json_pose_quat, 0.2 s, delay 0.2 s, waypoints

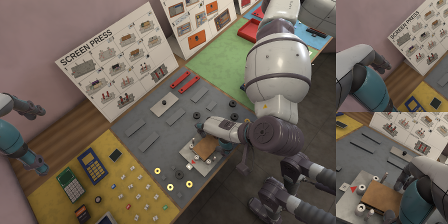R 476 238 38, 3 10 -99, 100 -3 3, 31, tips 24 23 137, 24 93 138, 8 56 79. L 704 582 326, 0 0 -100, -95 30 0, 119, tips 21 14 152, 30 -130 154, 6 -130 154. Camera 395 442 648, 41 -26 -88, -68 -72 -10
{"right": {"position": [0.476, 0.238, 0.038], "rotation": [0.025, -0.715, -0.697, -0.045], "gripper": 0.031, "thumb": [0.024, 0.023, 0.137], "index": [0.024, 0.093, 0.138], "middle": [0.008, 0.056, 0.079]}, "left": {"position": [0.704, 0.582, 0.326], "rotation": [0.000, -0.590, 0.808, 0.000], "gripper": 0.119, "thumb": [0.021, 0.014, 0.152], "index": [0.030, -0.130, 0.154], "middle": [0.006, -0.130, 0.154]}}

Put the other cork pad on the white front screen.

{"right": {"position": [0.476, 0.239, 0.033], "rotation": [0.024, -0.714, -0.699, -0.041], "gripper": 0.015, "thumb": [0.024, 0.031, 0.135], "index": [0.025, 0.085, 0.136], "middle": [0.009, 0.056, 0.079]}, "left": {"thumb": [0.021, 0.013, 0.152]}}
